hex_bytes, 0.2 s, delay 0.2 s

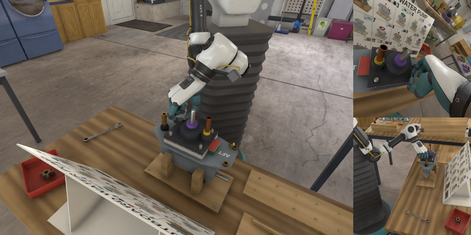R 24 368 465, 0 100 0, -91 0 -42, 2, tips 16 35 106, 18 58 108, 7 44 70, -10 40 62, -21 39 56. Base. Camera 562, 1 61 79, 100 -1 0

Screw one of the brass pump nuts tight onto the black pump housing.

80480D7FE7FA812399EC88057F07FC80D810801800800800800800800800800800800800800
